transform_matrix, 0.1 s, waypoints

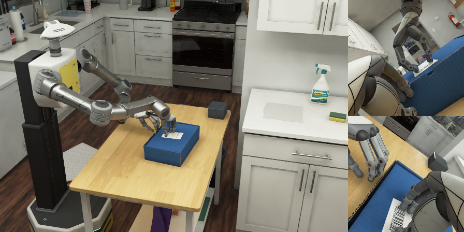R 707 -15 103, 1 3 -100, 20 98 3, 31, tips 15 27 134, 25 75 136, 6 75 135, -12 75 132. L 605 64 75, 61 -10 -78, -77 13 -62, 19, tips 16 -33 134, 24 -67 135, 6 -68 135, -12 -68 131. Base. Camera 1169 -2017 1245, -18 87 -45, 98 21 0
right matrix: -0.980 0.198 0.008 0.707 0.198 0.980 0.028 -0.015 -0.002 0.029 -1.000 0.103; gripper: 0.031; thumb: 0.015 0.027 0.134; index: 0.025 0.075 0.136; middle: 0.006 0.075 0.135; ring: -0.012 0.075 0.132
left matrix: -0.164 -0.773 0.613 0.605 -0.986 0.131 -0.099 0.064 -0.004 -0.621 -0.784 0.075; gripper: 0.019; thumb: 0.016 -0.033 0.134; index: 0.024 -0.067 0.135; middle: 0.006 -0.068 0.135; ring: -0.012 -0.068 0.131
base: 0.000 0.000 0.000

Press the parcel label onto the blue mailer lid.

right matrix: -0.979 0.205 0.007 0.706 0.205 0.978 0.036 -0.015 0.000 0.036 -0.999 0.098; gripper: 0.032; thumb: 0.015 0.026 0.134; middle: 0.006 0.075 0.136
left matrix: -0.164 -0.773 0.613 0.612 -0.986 0.131 -0.099 0.063 -0.003 -0.621 -0.784 0.075
